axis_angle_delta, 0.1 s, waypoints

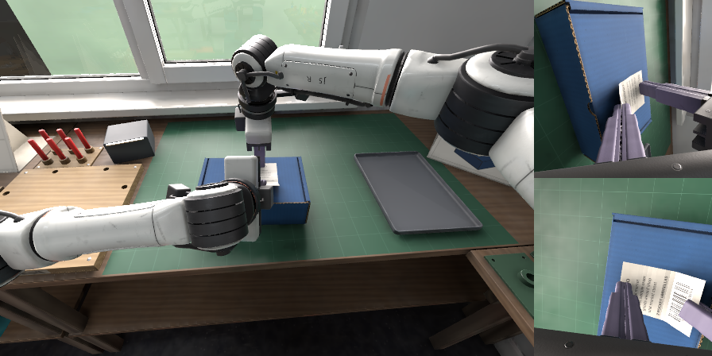R 607 -26 855, 23 -2 -97, -97 5 -23, 0. L 513 -21 865, 76 -22 -61, 62 -4 79, 0. Base. Head -5 43. Camera 152 -7 1230, 72 -6 -69, -8 -100 0

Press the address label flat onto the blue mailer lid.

right position: 0.1 -0.1 -0.9; rotation: 0.22 -0.04 0.98 0.4; gripper: 0.4
left position: 0.0 0.0 0.0; rotation: 0.10 -0.99 0.11 0.4; gripper: 0.9
base: 0.0 0.0 0.0
head: -0.5 0.0
